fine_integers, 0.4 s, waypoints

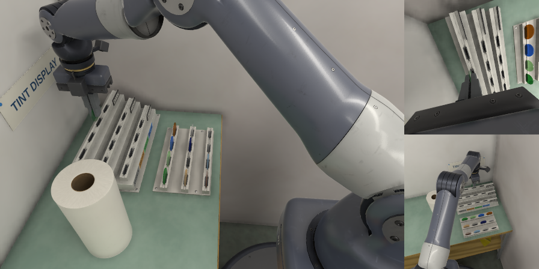R 604 -320 120, -1 1 -100, -100 1 1, 2. Base. Camera 317 182 563, 2 -71 -71, -100 -6 3
60405,-32028,12043,-22083,22341,142,187,0,0,0

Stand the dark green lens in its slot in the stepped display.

60392,-32048,11852,-22071,22322,112,43,1,5,5
